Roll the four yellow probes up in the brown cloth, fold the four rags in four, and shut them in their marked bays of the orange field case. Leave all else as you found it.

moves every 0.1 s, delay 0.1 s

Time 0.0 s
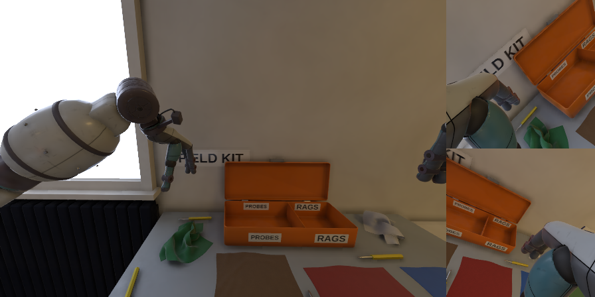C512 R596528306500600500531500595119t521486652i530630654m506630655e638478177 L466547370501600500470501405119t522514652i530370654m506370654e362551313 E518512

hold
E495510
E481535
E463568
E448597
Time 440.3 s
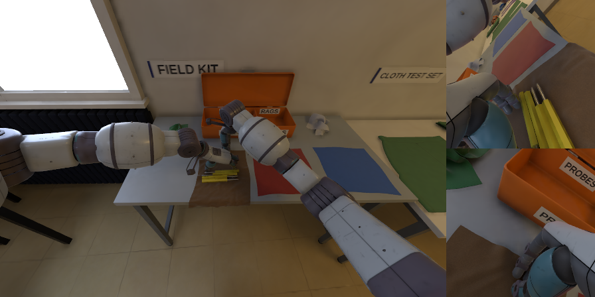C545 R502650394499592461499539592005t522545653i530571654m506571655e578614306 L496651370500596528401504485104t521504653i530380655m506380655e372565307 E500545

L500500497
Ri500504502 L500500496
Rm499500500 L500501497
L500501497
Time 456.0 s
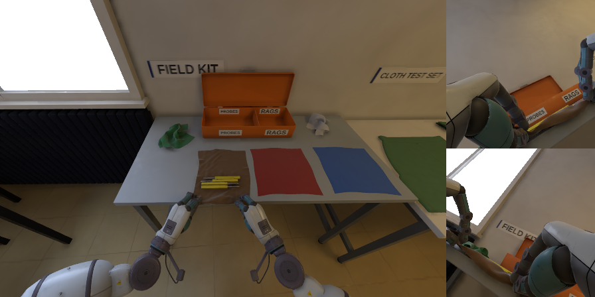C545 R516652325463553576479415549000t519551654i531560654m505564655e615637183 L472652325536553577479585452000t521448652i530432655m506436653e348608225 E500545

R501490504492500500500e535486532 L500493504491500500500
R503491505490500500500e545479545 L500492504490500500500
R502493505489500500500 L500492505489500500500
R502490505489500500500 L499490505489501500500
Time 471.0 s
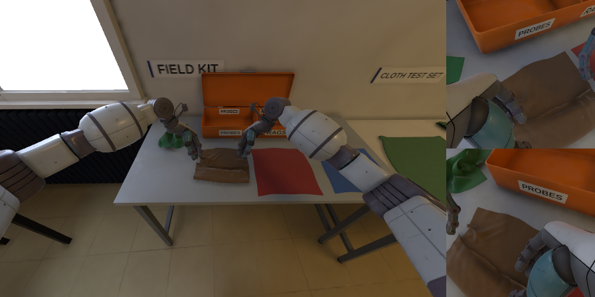C545 R522635376466570437479560578033t521531653i530585654m505585654e615599298 L467636376534570437478441422033t521469653i530415655m506415654e370577300 E500545

R503493483514497497500t501497500i500503500m500503500 L498493483515502503500t500503500i500497500m500497500
R503492484515497497500i500501500m500502500 L497492484515503503500t500501500i500499500m500499500
R503493484515497497500t500497500i500503500m500503500e522495483 L497492484515503503500t500503500i500497500m500497500
R503493483515497497500i500502500m500501500 L498492483515503503500t501501500i500499500m500499500
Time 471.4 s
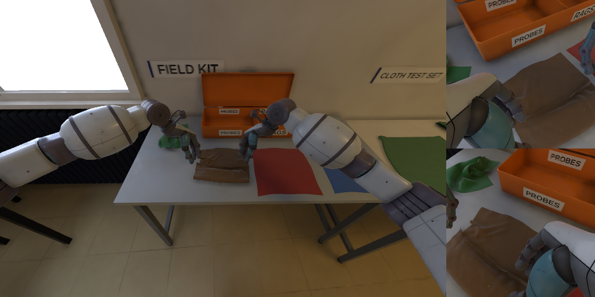C545 R524633370472583452479543588039t521529653i530587654m505588654e624598291 L466634370529583452478457412037t521471653i530413655m506413655e361575292 E500545

R503493483514497497500t500497500i500503500m500503500 L498492483514503503500t501504500i500496500m500496500
R503494483514497496500t500498500m500501500 L498493483514503503500t500501500i500499500m500499500
R503495482515498496500t500497500i500503500m500503500 L498494483515502504500t500504500i500497500m500497500
R502495481515498497500t500498500i500501500 L499495481515502503500t500502500i500499500m500499500
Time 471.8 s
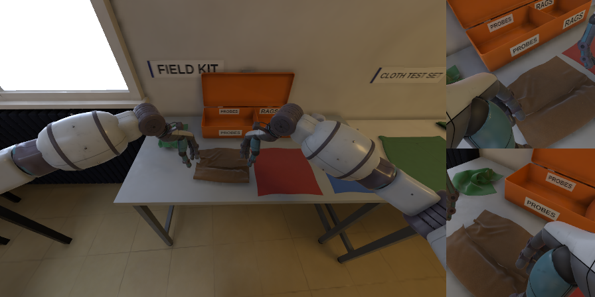C545 R525630364478593470477525594044t521526653i530590654m505591654e632597284 L465631364523592470476475406043t521473653i530410655m506410655e354573285 E500545

R501497479515498497500t500497500i500503500m501503500 L500497479515501503500t500504500i500497500m500496500e486496481
R501500477515498497500t500498500i500501500 L501499477515501503500t500501500i500499500m500499500
R500502475515499497500t500497500i500503500m500502500 L503501476515501503500t500503500i500497500m500497500
R499504473515500498500t500498500i500501500 L504504474515500503500t500501500i500499500m500499500
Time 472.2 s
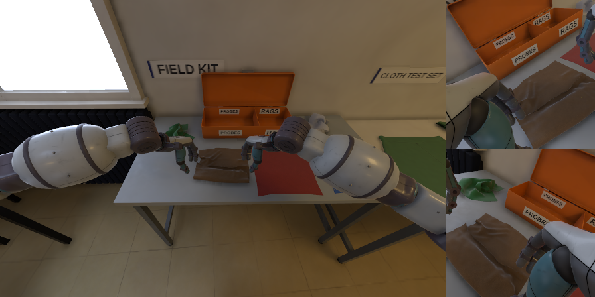C545 R526629357483598491475505597050t521523653i530593654m506594654e639597275 L464629357518598490475495403049t521476653i530407655m506407655e348572277 E500545

R498505472515501498500t500497500i500502500m500502500 L506505473515499502500t500503500i500497500m500497500
R498506471515501497500t500498500e510507474 L505506472515499502500t500501500i500499500m500499500
R497506471515501497500t500498500i500502500m500502500 L506506472515499502500t500503500i500497500m500497500
R497506472515500497500 L506506472515499502500t500501500i500499500m500499500
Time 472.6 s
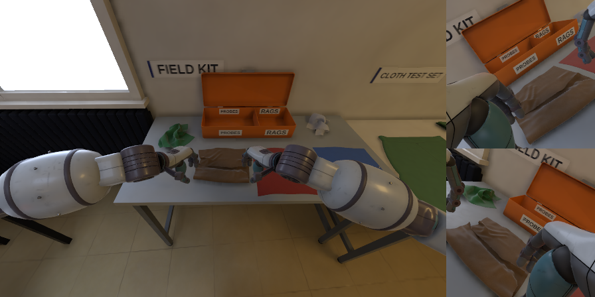C545 R526631346487598515476482595055t521520653i530595654m506596654e644600261 L466631346514598514475518405053t521479653i530405655m506404655e344578267 E500545

R497507475513500498500t501498500i500502500m500502500 L505506475514499502500t500503500i500498500m500498500
R499506479511501498500 L504505479512499502500t500502500
R499505485508501499500 L503505485508499502500t500502500i500498500e501510493
R499504490506500499500t500499500i500501500 L502504490505500502500
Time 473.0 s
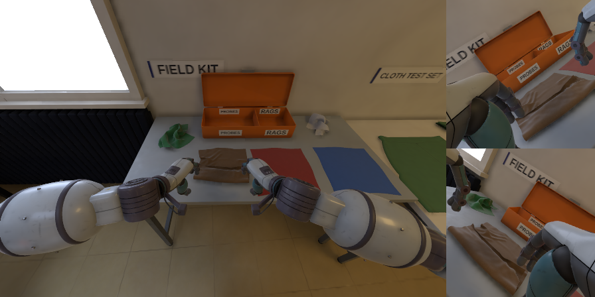C545 R525633337490594533476466591059t522518653i530597654m506598654e646605252 L468633337511594533476534409058t521481653i530403655m506402655e344584261 E500545

R500502496503500499500 L501503496503500501500
hold
R500500500
hold
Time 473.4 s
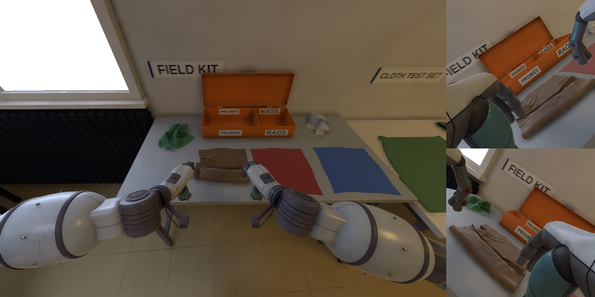C545 R525634335490593537476462589060t522518653i530598654m506598654e646606250 L469634335510593536476538411059t521482653i530402655m506402655e344585260 E500545

Lt501500500
Lt519493501i500487500m500494501
Lt552466492i502460493m500479502
Lt565439473i505443481m500439493
Lt544420452i506441468m501422475
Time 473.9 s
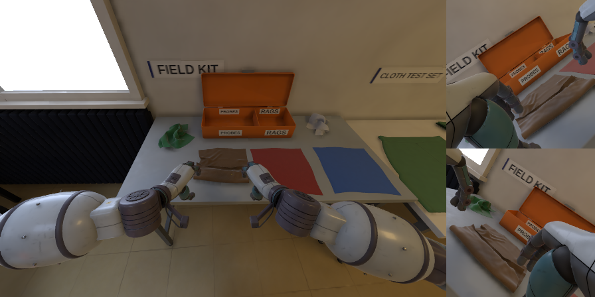C545 R525634335490593536476462590060t522518653i530598654m506598654e646606250 L469634335510593536476537411062t546472654i531384654m505393656e344585261 E500545

Lt495420445i505466477m501444475
Lt481449463i502484486m501473479
Lt484479485i501493493m500489489
Lt493495498
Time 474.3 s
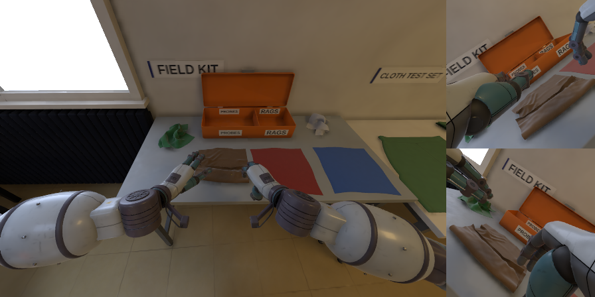C545 R525634335490593536476462590060t522518653i530598654m506598654e646606250 L469634335510593536476537410034t580377594i537328625m506316632e344585261 E500545

Ri500501500 Lt496499501
Rt519506501i500514500m500506501 Lt497499500i500499499
Rt551535492i502540493m500525503 Lt499500500
Rt564562473i505560479m500553497
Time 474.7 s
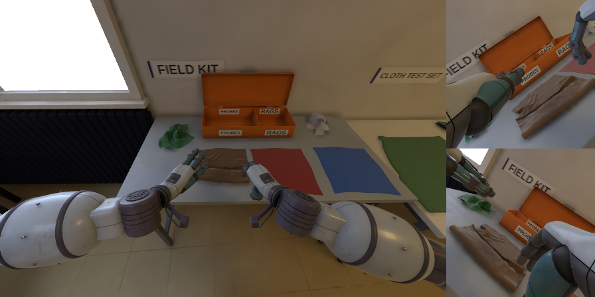C545 R525634335490593536476462590062t526519654i530602655m506600655e646606250 L469634335510593536476537410035t573372592i537323620m506310625e344585261 E500545

Rt544580452i506556471m500573478
Rt499579444m501554476
Rt480551464
Rt487520485i502508492m500512488
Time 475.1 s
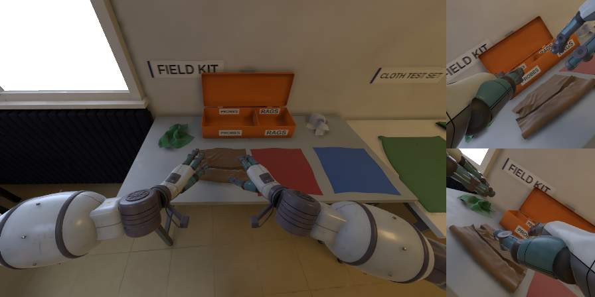C545 R525634335490593536476462590047t593605607i536669628m506675639e646606250 L469634335510593536476537410036t573372592i537322619m506310625e344585261 E500545

Rt492506498m500509491
R500501500t496501501
R499503501t497501501i500501499m500503497 L500502501
R499505501t496502500 L501504501
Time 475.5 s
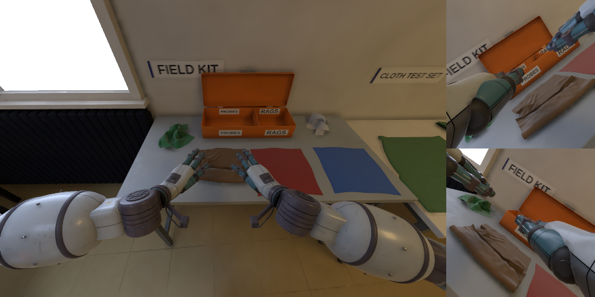C545 R525634335490593536476462590036t576627592i538677620m506689627e646606250 L469634335510593536476537411036t573372592i537322619m506310625e344585261 E500545

R498505502i500499501 L501506502
R498505502t498501499i500500499 L501506502
R498505501i500500499 L501506502
R498506501e500500501 L502506501
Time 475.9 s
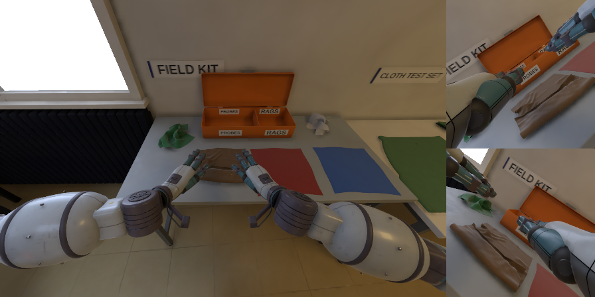C545 R525636336491593536476462590034t572628592i538677620m506689626e645607250 L469636336510593536476537411036t573372592i537322619m506310625e345586261 E500545

R498506501501499500500e500500501 L502506501
R498506502 L502505501
R498506502 L501506502
R498505502 L501505502501500500500
